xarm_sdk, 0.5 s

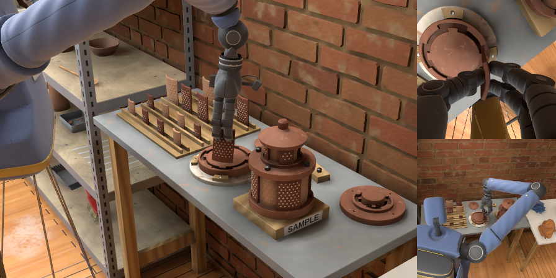R 630 -217 145, -11 -4 -99, -39 -92 9, 0, tips 0 -12 177, 15 11 178, -15 11 178. Base. Camera 332 -1576 826, 16 88 -45, 98 -20 -3
arm.set_servo_cartesian([629.7, -217.5, 144.9, 175.1, 5.1, -23.5])
arm.set_gripper_position(0)
arm.move_thumb(0.0, -11.7, 176.6)
arm.move_index(15.2, 10.7, 177.9)
arm.move_middle(-15.2, 10.7, 177.9)
base.move(0.0, 0.0, 0.0)

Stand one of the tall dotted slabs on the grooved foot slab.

arm.set_servo_cartesian([628.5, -219.0, 127.6, 175.8, 6.0, -22.7])
arm.move_thumb(0.0, -0.1, 171.5)
arm.move_index(15.2, 2.3, 174.9)
arm.move_middle(-15.2, 2.3, 174.9)
base.move(0.0, 0.1, 0.0)
